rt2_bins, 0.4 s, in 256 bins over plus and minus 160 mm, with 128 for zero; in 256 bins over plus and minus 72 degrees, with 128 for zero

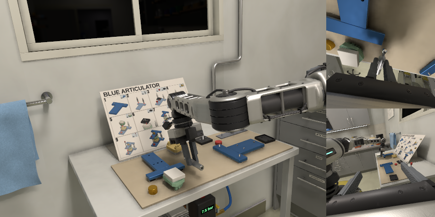R 342 -116 270, 0 99 -15, 100 1 6, 110. L 325 502 58, -31 -5 -95, 15 -99 0, 17. Base. Camera -372 860 474, 90 -34 -28, -38 -92 -8

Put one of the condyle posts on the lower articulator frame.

0 128 128 128 128 128 128 0 129 109 137 129 105 113 255 128 128 128
